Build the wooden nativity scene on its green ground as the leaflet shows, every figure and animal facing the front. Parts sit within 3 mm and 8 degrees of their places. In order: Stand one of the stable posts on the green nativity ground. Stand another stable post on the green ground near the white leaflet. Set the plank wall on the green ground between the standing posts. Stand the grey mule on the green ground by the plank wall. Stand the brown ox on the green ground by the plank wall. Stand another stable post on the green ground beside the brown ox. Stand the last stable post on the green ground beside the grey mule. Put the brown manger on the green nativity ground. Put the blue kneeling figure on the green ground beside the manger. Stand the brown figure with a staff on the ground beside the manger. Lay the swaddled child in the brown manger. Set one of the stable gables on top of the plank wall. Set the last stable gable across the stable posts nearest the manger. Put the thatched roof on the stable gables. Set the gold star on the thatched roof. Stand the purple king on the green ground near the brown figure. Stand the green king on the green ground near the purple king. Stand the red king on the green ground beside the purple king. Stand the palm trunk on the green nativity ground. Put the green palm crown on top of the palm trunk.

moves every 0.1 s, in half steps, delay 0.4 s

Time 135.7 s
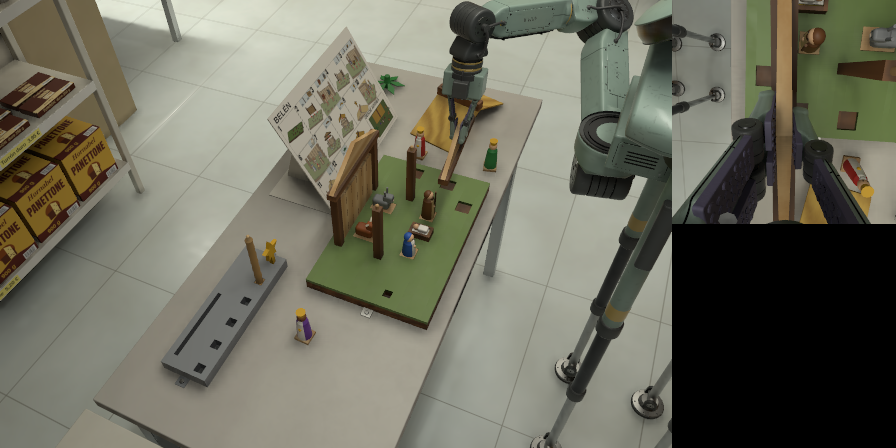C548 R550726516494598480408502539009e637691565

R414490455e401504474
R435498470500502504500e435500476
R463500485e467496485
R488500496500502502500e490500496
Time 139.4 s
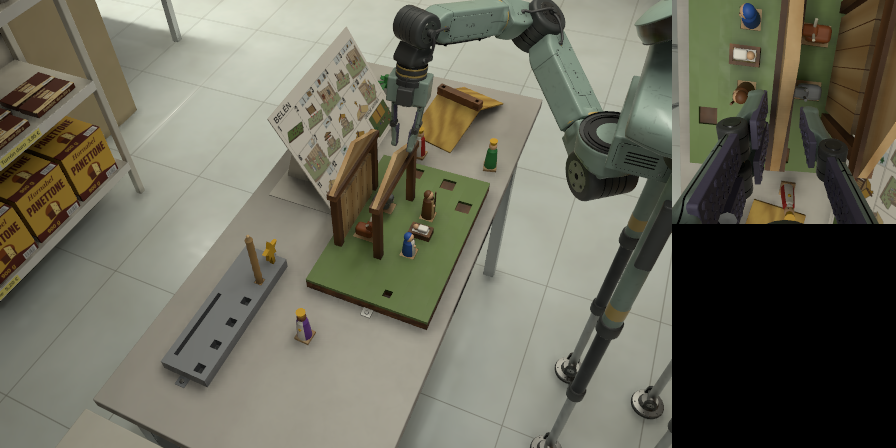C548 R522720509490598485405495531024e600691563

R546532602514466503500e590502503
R548536604514466503500e584512501
R548536604516464501500e582506495
R546538604514464501500e574516495
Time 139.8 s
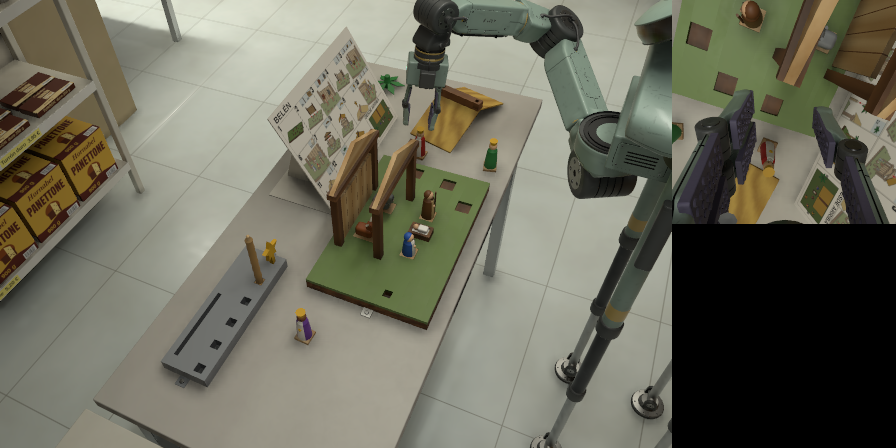C548 R533724531489599491401489505044e615701570

R544536602514466501500e568516494
R546538604516466501500e564512490
R546536602516464501500e556520492
R546536604516464499500
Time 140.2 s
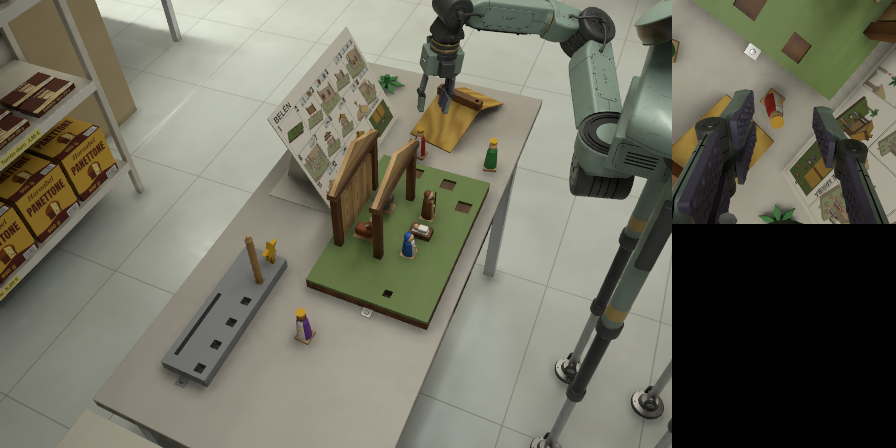C548 R543732553488599498403488478044e634703570

R546538604516464499500
R544538600514466499500
R542536597514468497500
R531528577512474498500
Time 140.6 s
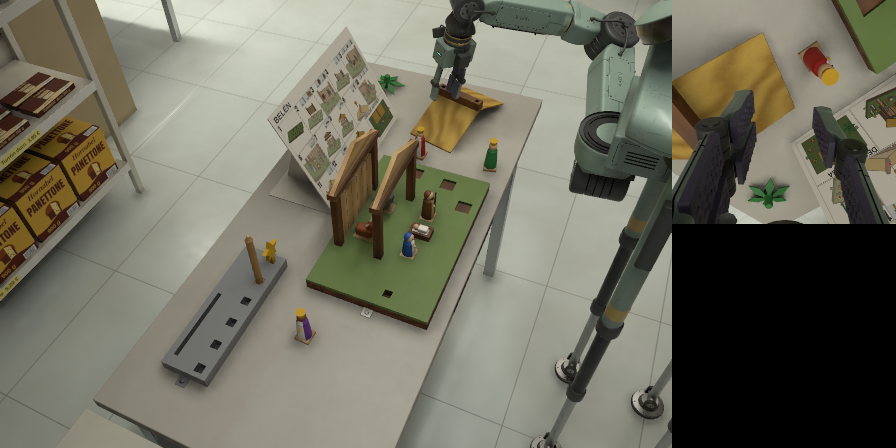C548 R552739573486599504411489456044e647707569

R524520555510482498500
R513510528506490500500
hold
R498500500
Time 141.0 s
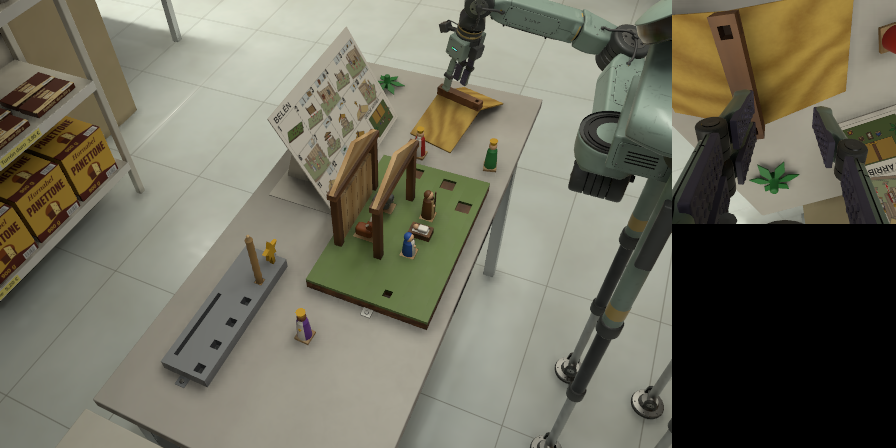C548 R563748597485598511427496432044e655715568

hold
R500504500
R504522494
R510544488
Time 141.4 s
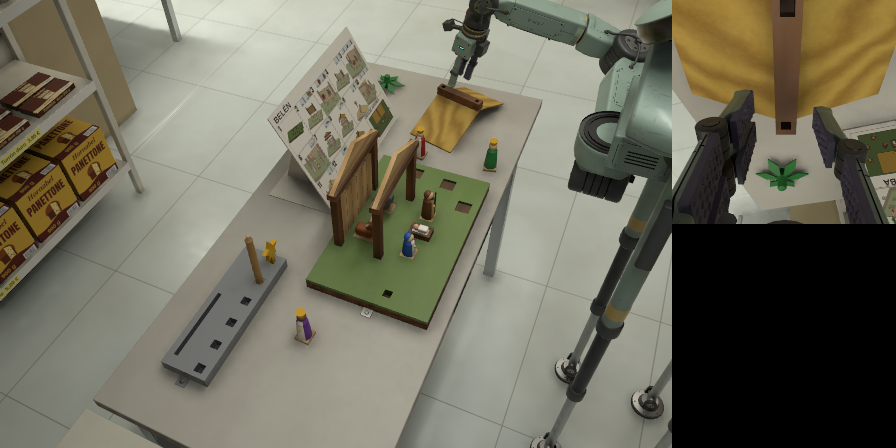C548 R566750605484598513434500425044e657717568

R512548488
R510542490
R504536496
R500530500
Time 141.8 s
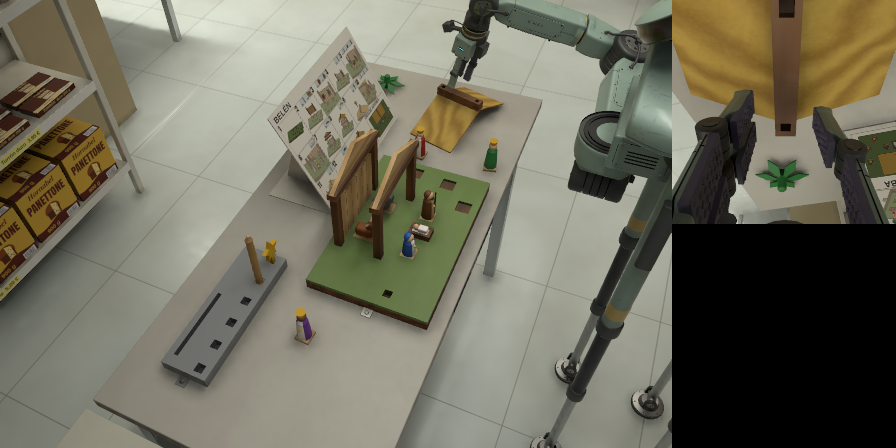C548 R566752604484598514433500425044e658718568

R498516500
R500506500
hold
R500500500500500500460
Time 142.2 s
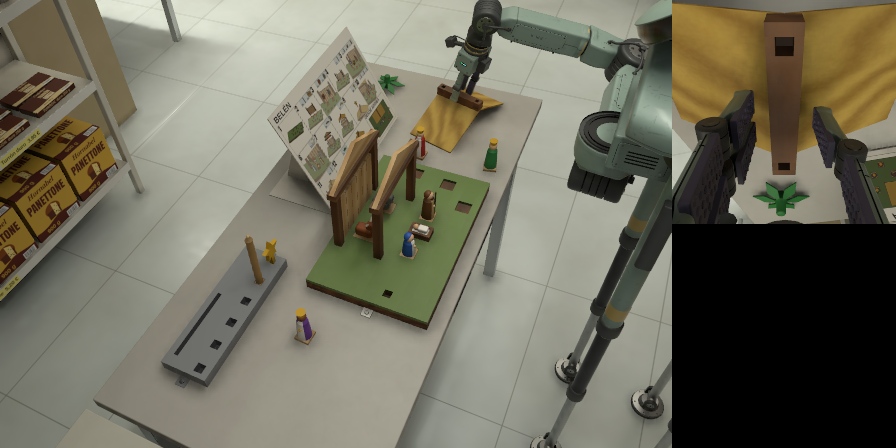C548 R568762602485598514433500425044e661723567

R500500500500500500460
R500500500500500500460
R500500500500500500460
hold
hold
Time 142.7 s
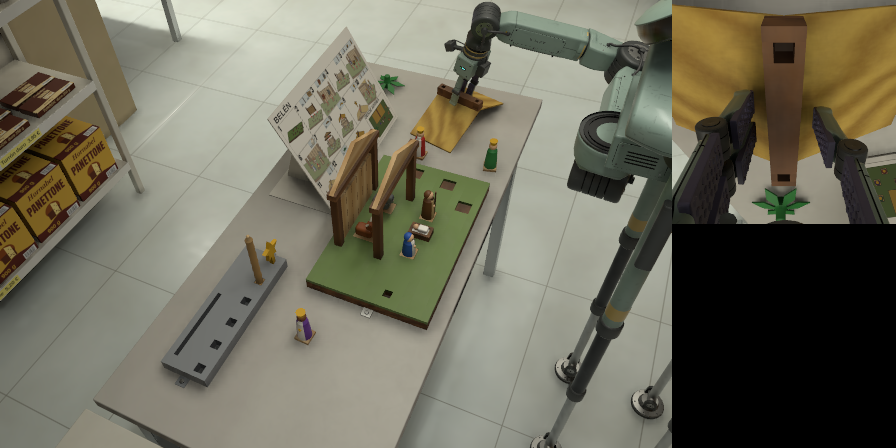C548 R568764602484598514433500425044e661724567

hold
hold
hold
hold
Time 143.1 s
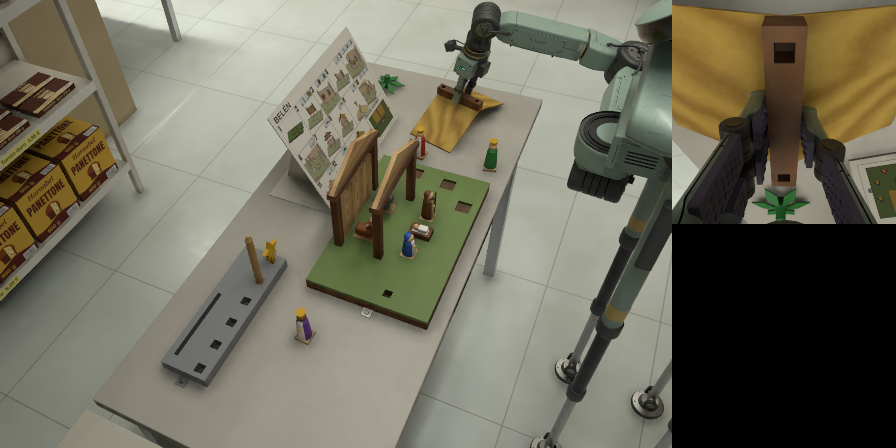C548 R568764602484598514433500425022e661725567

hold
hold
R500480500
R502458496500498500500
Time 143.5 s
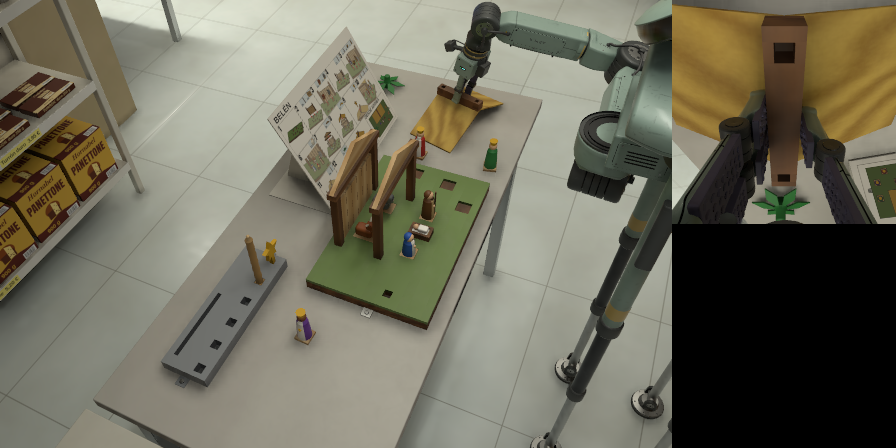C548 R568764602484598514433500425022e661725567

R509438484500496500500
R519428469500492500500
R528420455500488500500
R534418443500484500500e533454473
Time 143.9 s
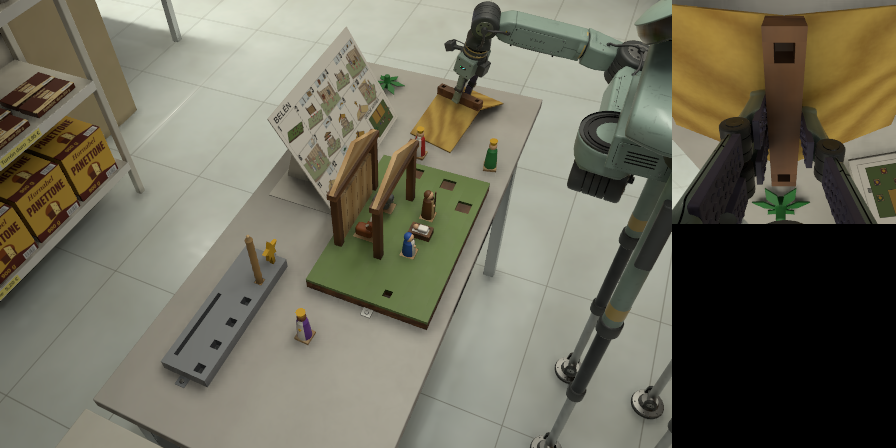C548 R568763602485598514433500425022e661724567

R536416433500482500500e537440465
R533422425498482500500e533450467
R527428423498482500500
R523436427500482498500e523460471
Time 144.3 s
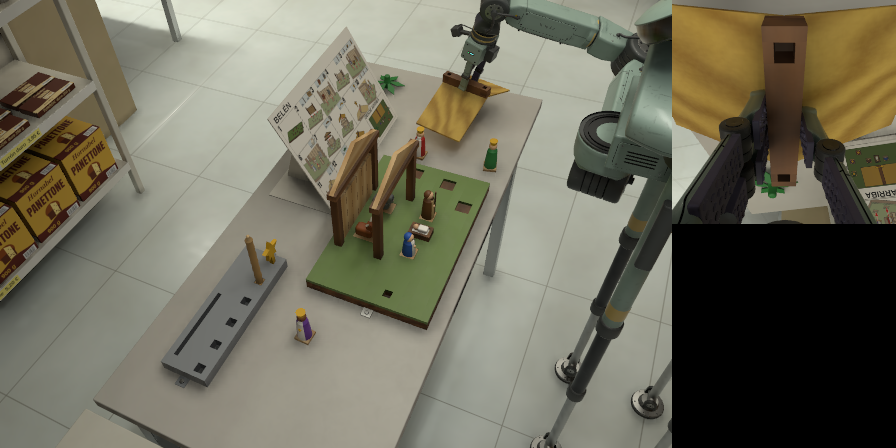C548 R571750598484598513437500423022e664717564

R520450439500484498500e523450465
R514464453498488500500e517462471
R505480476498494500500
R502494492
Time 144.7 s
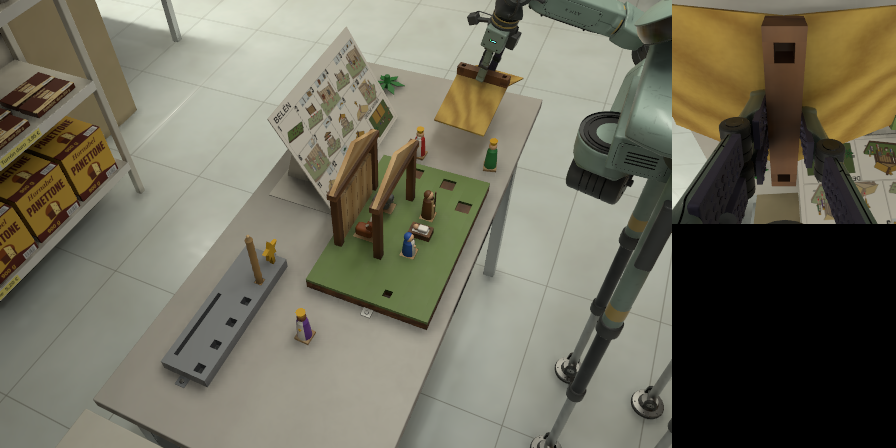C548 R578733583482598512447500415022e671707557

hold
hold
hold
B500502500
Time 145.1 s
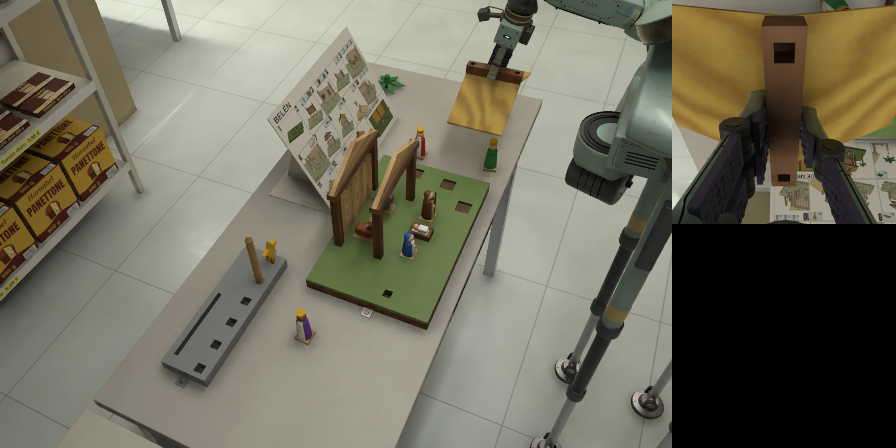C548 R582723571481598510456501410022e675699552

B500505500
B500509500
B500512500
B500515500
B500518500
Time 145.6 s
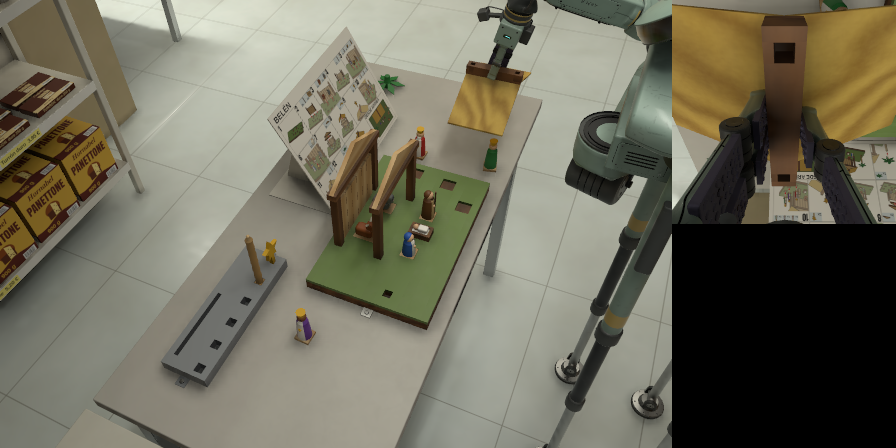C548 R582723571482598509456500410022e675699552

B500522500
B500525499
B500528499
B500531500
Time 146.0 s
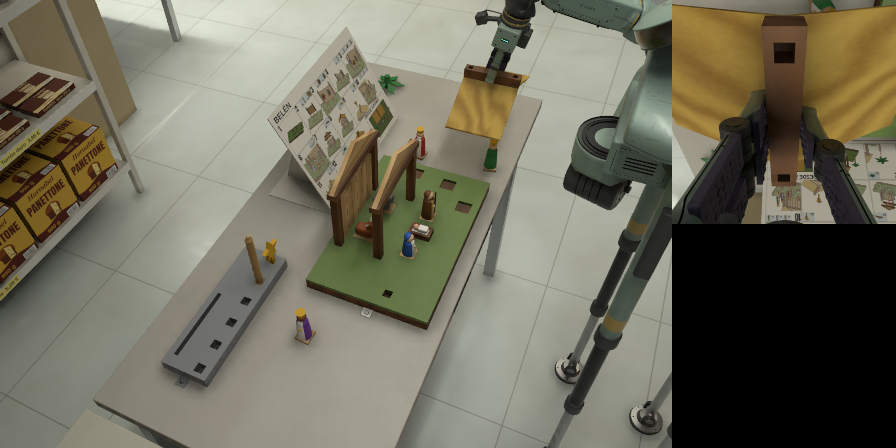C548 R579723566482598509456500410022e673699548

B499532500
B499535500
B500537499
B500539499
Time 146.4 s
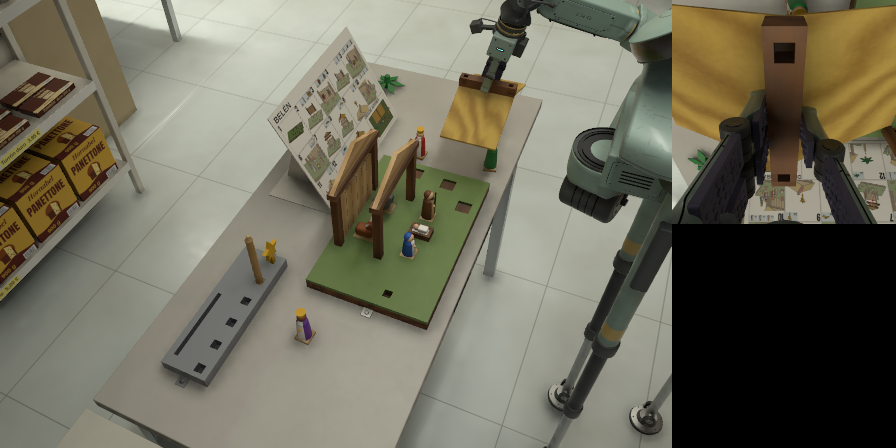C548 R576723559482598510456500410022e668699538

B500540500
B499543500
B499543499
B500544499
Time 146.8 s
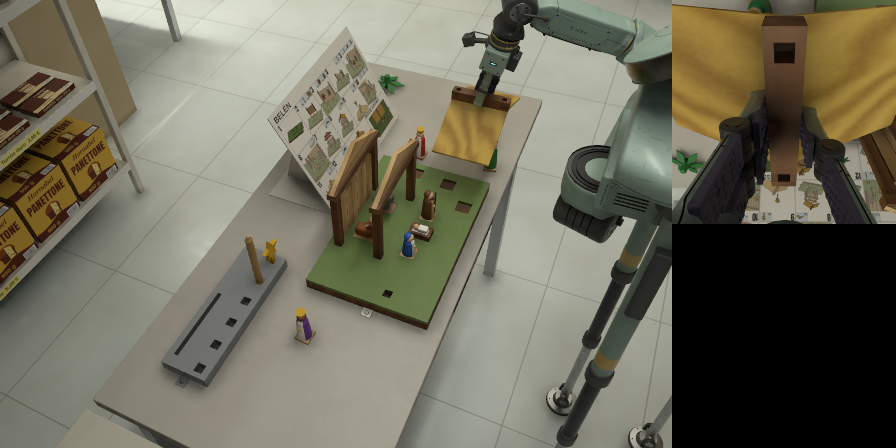C548 R570723546482598510456500410022e662699525

B500545500
B500546500
B500545499
B500544499
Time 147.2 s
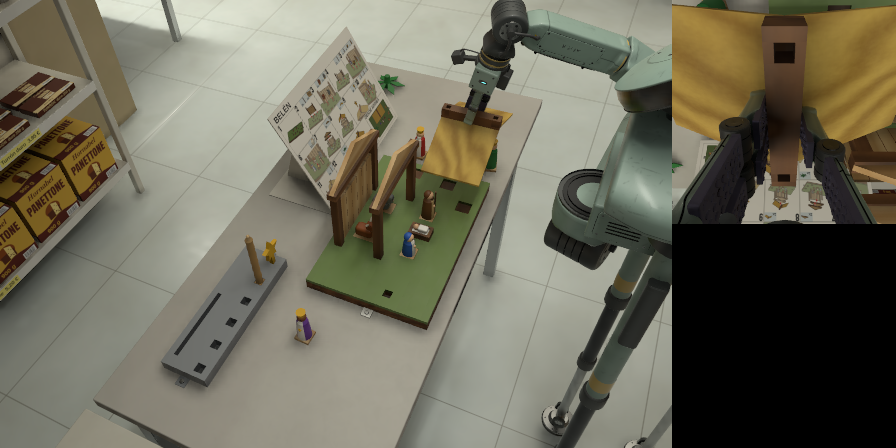C548 R561723528482598510456501410022e654699508

B499544500
B499545500
B500544499
B500541499
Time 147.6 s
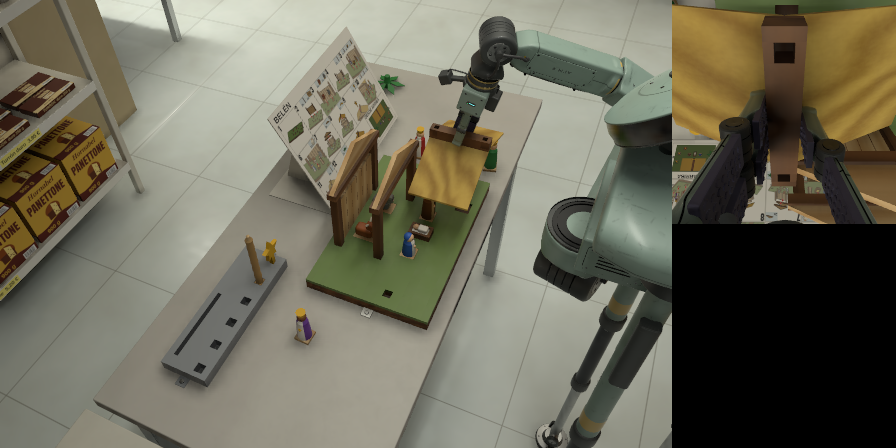C548 R552723510482598510455501411022e645699491

B500540499
B499538500
B499537500
B500535500
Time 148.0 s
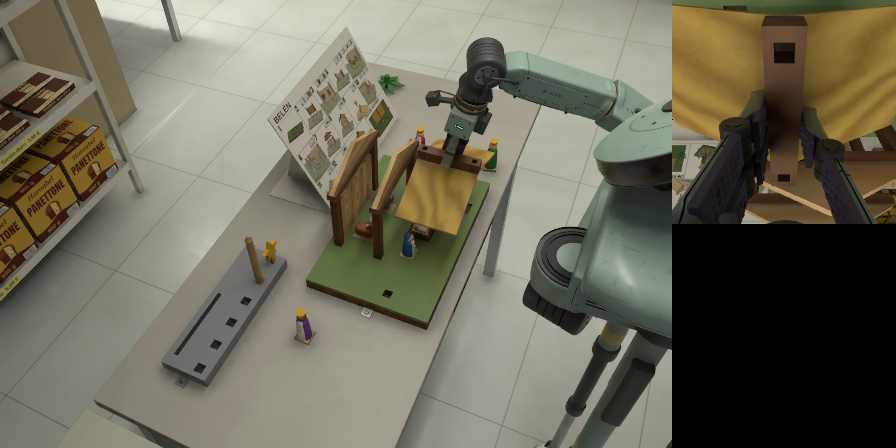C548 R544723493482598510455501411022e637699474

B500533499
B500530499
B500526500
B500523500
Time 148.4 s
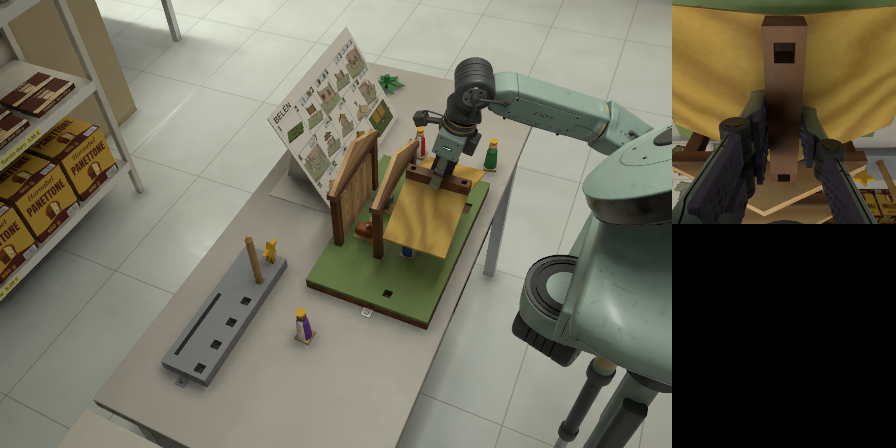C548 R537723478482598510455501411022e630699459

B500521500
B500518500
B500515500
B500511500
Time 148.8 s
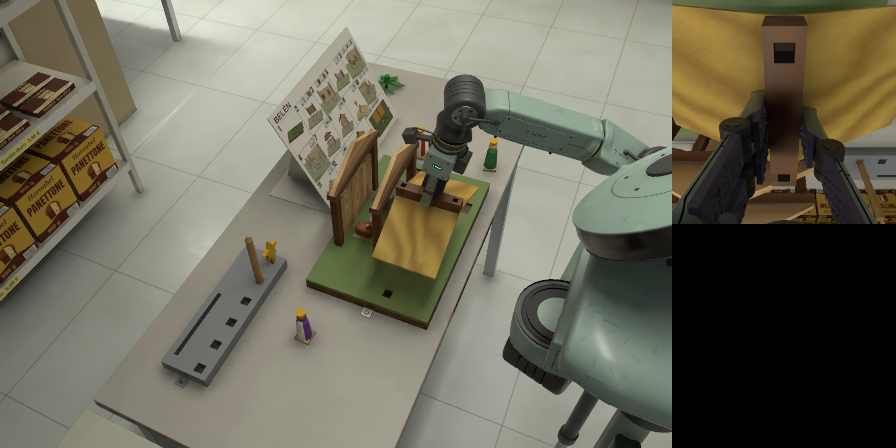C548 R531723467482598510455501411022e624699447

B500508500
hold
hold
hold
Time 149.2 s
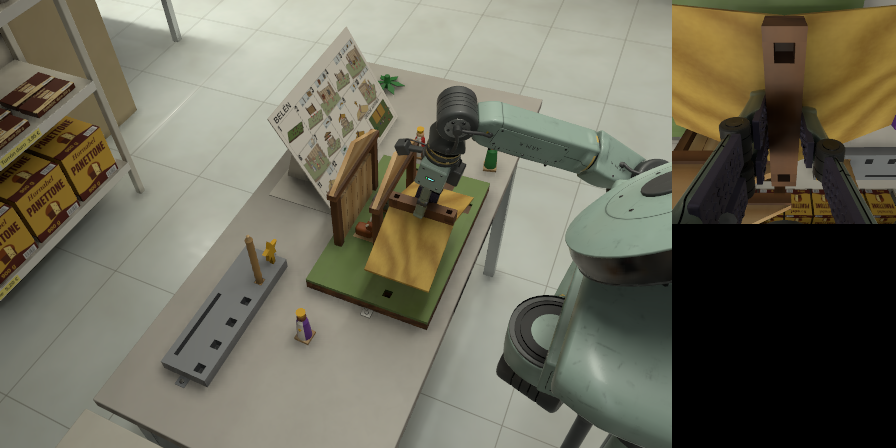C548 R527723460482598510455501411022e620699440

hold
hold
R507480518500502500500
R515458537502506500500
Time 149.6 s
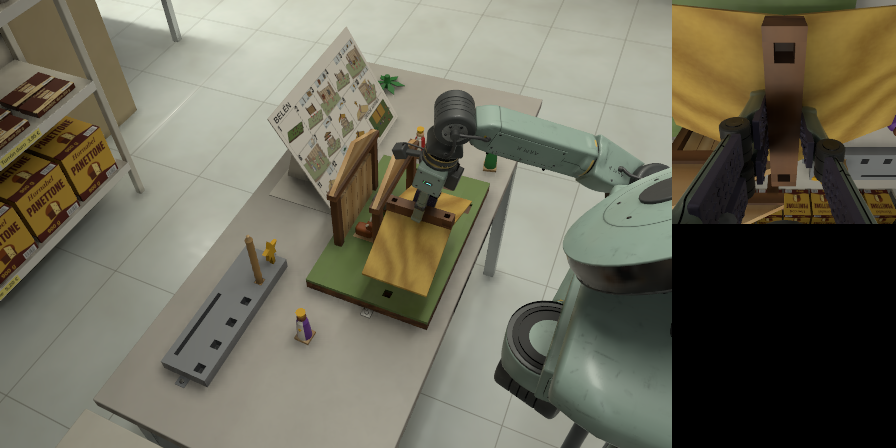C548 R526723458482598510455501411022e619699438

R520436559504508500500
R517428571504510500500
R501436578e461478517
R483456579504504500500e447488530
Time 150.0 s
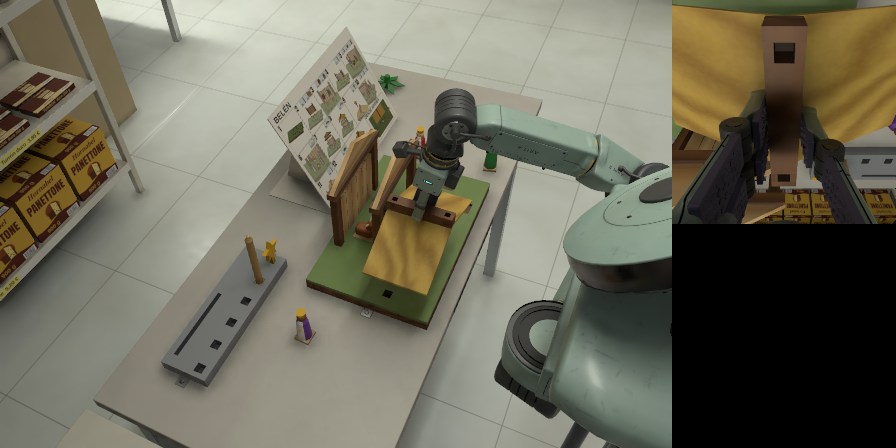C548 R527722459482598510455501411022e619699438

R455478582502498500500e429500543
R433494584500494500500e414504547
R419512583500492500500e408502543
R413522581500492500500e407494533
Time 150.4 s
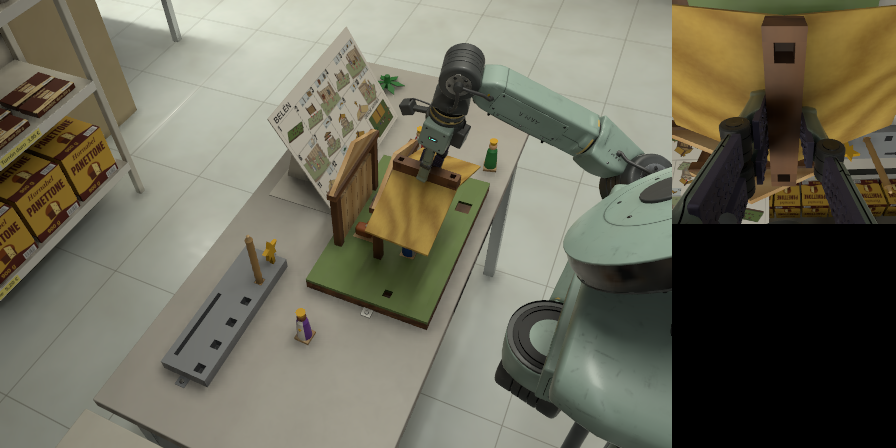C548 R530708473482598512450502414022e614693439

R428526563500494500500e425498523
R448524544500494502500e447504516
R471516523e472506509
hold
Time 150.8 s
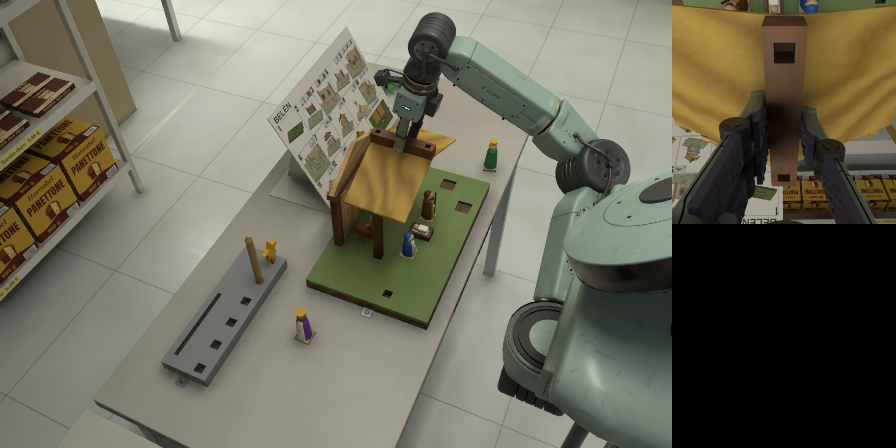C548 R517706491482598511453501412022e596693448

R498500500502500500500
hold
hold
hold
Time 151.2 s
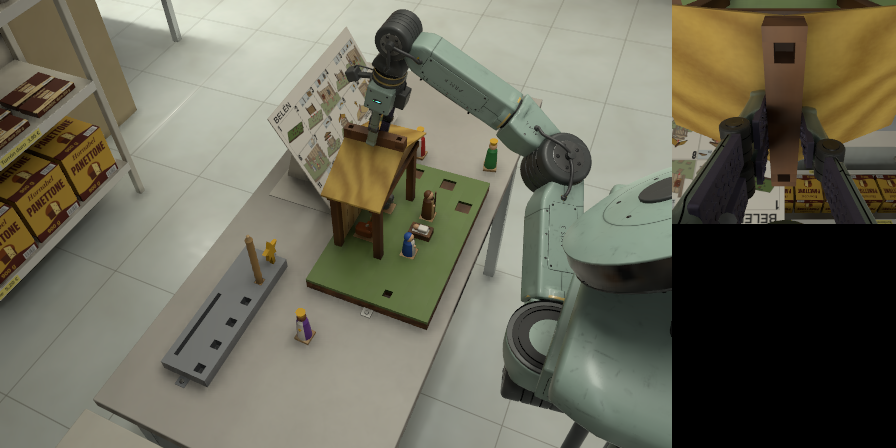C548 R506711501481598509456500410022e584693452

hold
R502500500
hold
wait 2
R500508500
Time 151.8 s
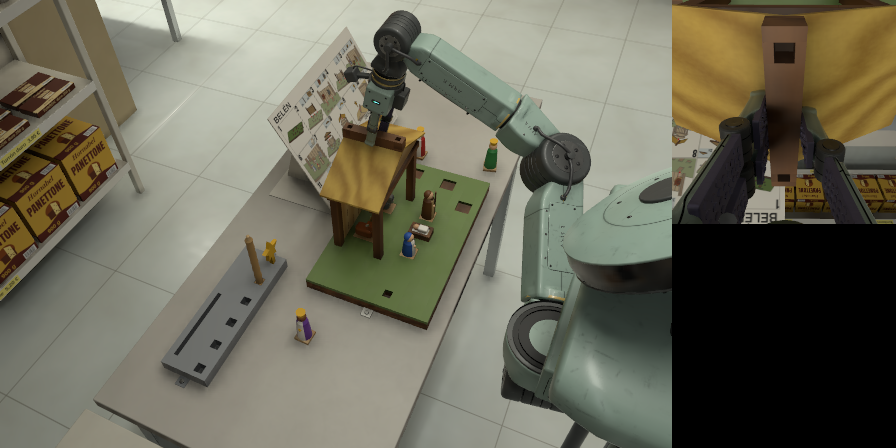C548 R505711501481598509456500410022e584693452

R498516500498500500500
R500516500
R500512500
R500508500
R500506500
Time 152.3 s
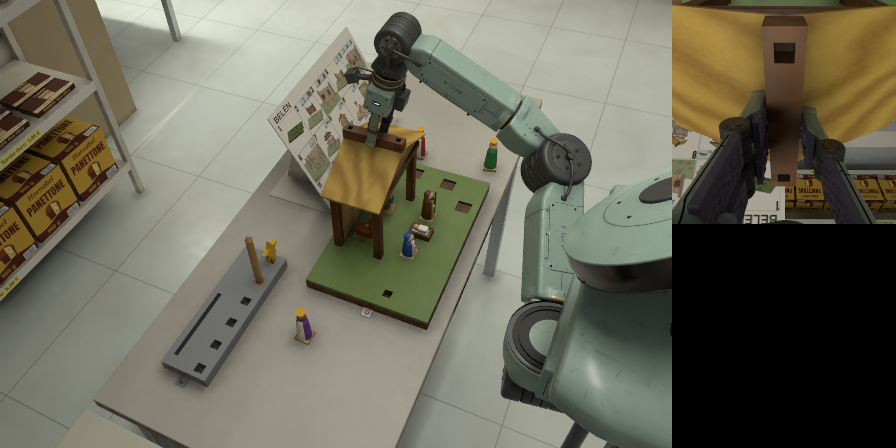C548 R506712501481598509456500410022e584694452

hold
hold
R500502500500500500514
hold
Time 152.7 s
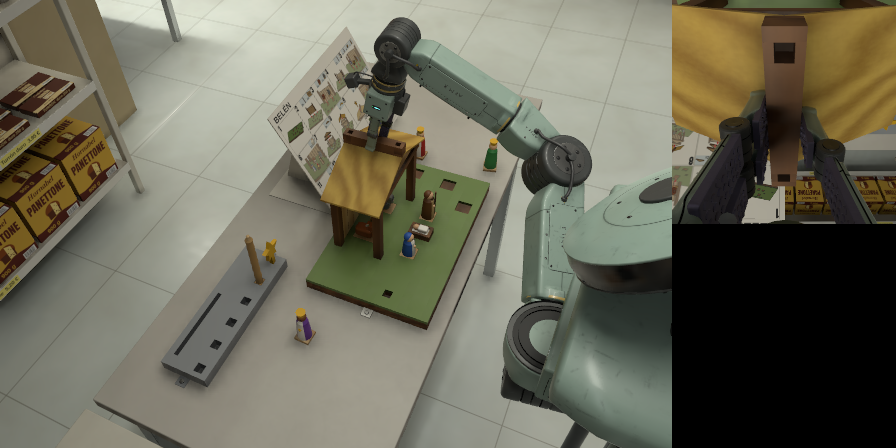C548 R505715501481598509456500410022e585696453

hold
hold
hold
hold
R500478500500502500500
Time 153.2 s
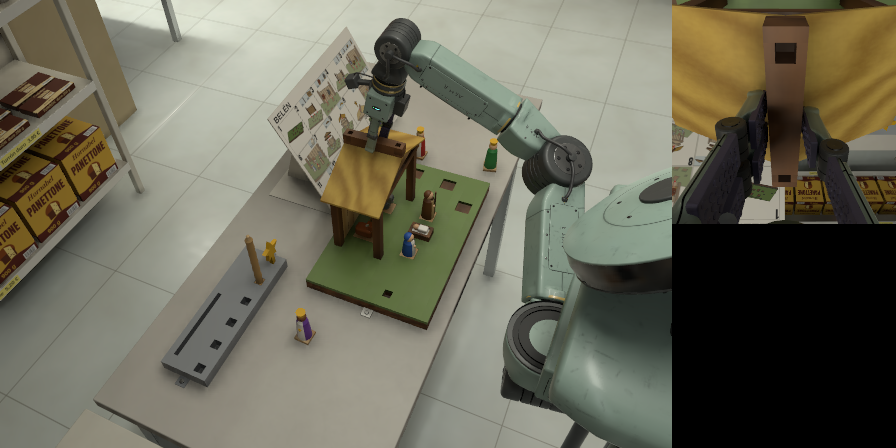C548 R505715501481598509456499410029e585696453

R496456498498504502500
R480448495496514504500
R460454493492526506500
R435472486486538507500
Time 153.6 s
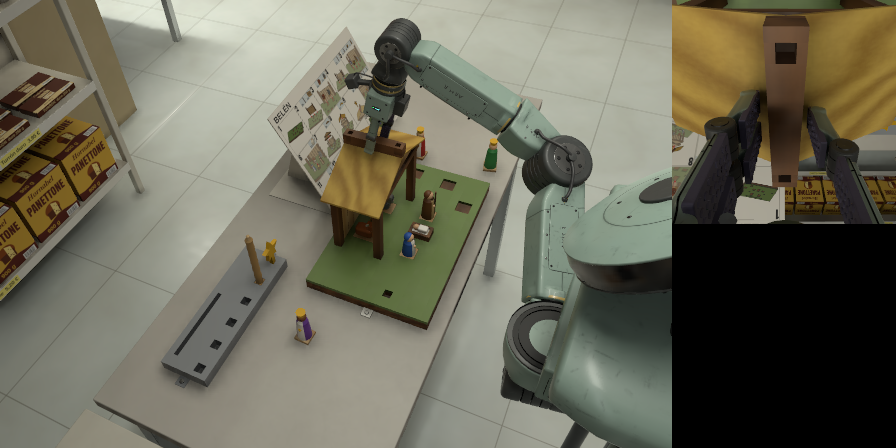C548 R506715501481598509456499410036e585696453

R417490481482548507500
R407518479476554505500
R401540480470560503500
R409564487470562497500
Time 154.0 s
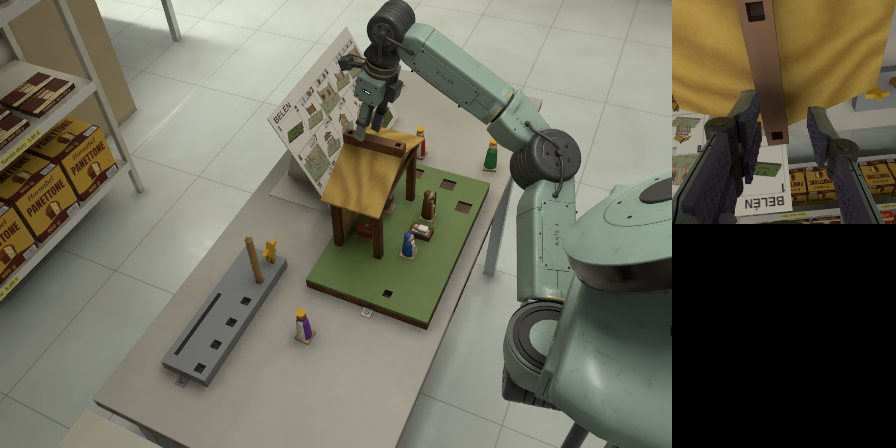C548 R499704500479597507444493418036e579690452

R422578493468562491500
R438590494468562487500
R454592496470556487500
R470582495476546487500
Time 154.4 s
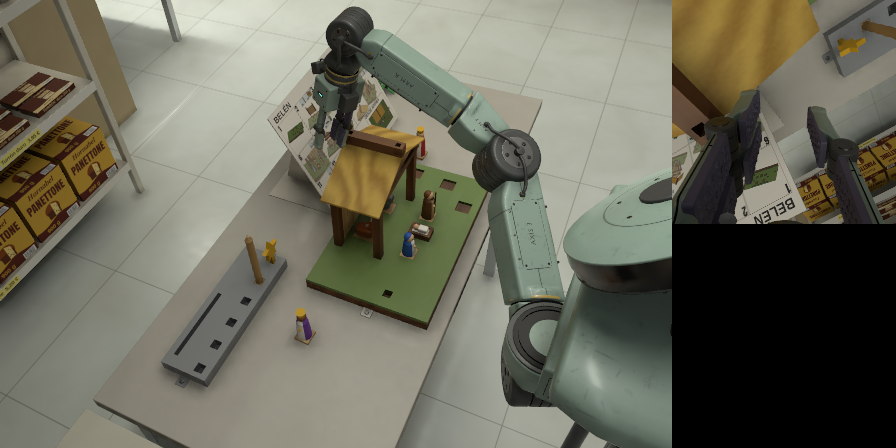C548 R482708496477597498419480445036e562690452

R482562495484534489500
R492532496492518494500
R500510500
hold
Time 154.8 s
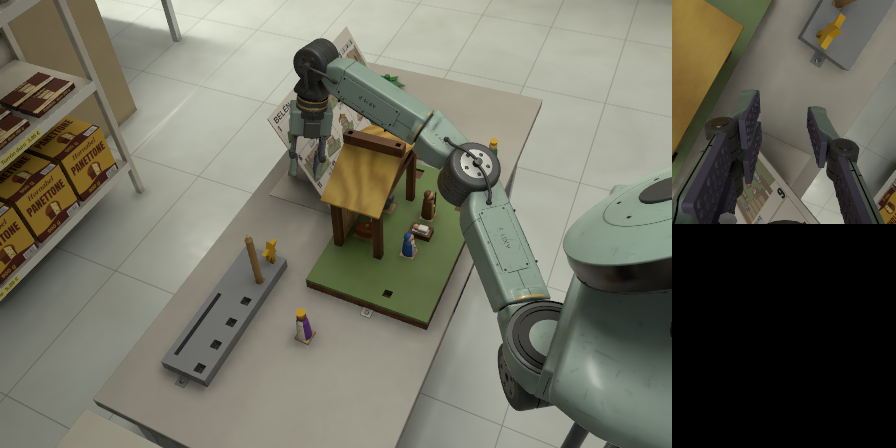C548 R467729495482597482402481495036e546699454

R500500500500500500500
R500500500
hold
B500506500
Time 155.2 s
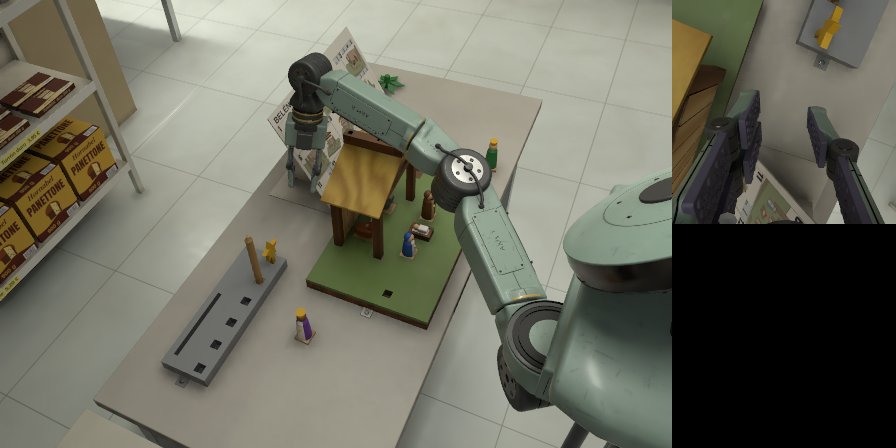C548 R466735494484596479401485508036e543703454

B499515500
B498524500
B498527500
B498523500
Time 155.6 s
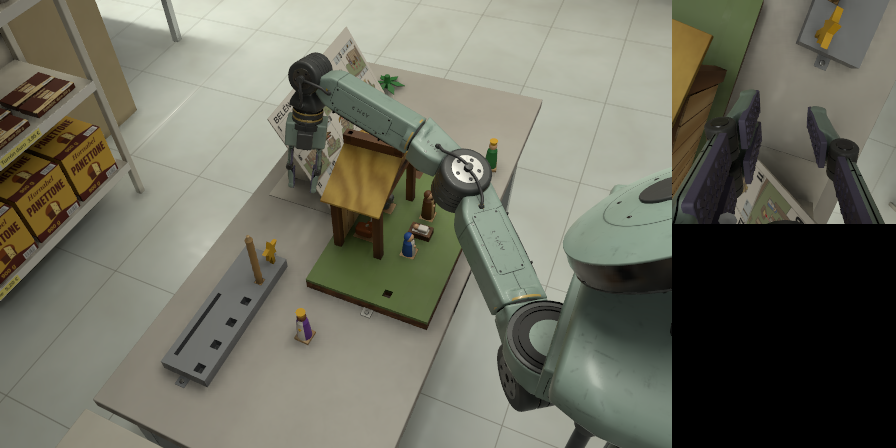C548 R466735494484596479401486508036e543703455

B499513500
hold
hold
hold
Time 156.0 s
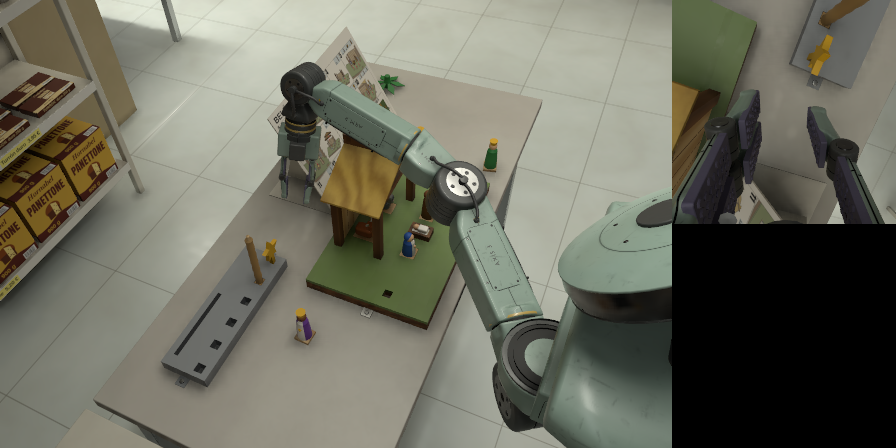C548 R462734485484596479401485508036e540703447

hold
hold
hold
R486514497496510496500
